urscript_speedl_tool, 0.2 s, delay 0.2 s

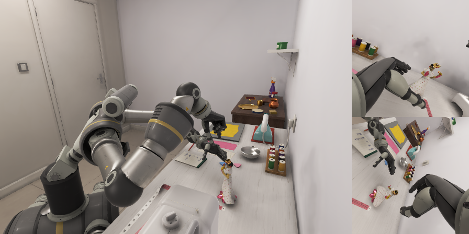R 130 288 608, 25 95 -21, 64 0 77, 26, tips 12 13 105, 12 65 105, 5 37 62, -8 34 55, -18 33 50. L 157 450 752, -10 26 -96, -98 11 14, 79, tips 12 7 104, 18 -85 106, 3 -86 106, -10 -86 102, -23 -85 87. Camera 567, -1 32 95, 100 3 0

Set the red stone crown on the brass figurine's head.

halt
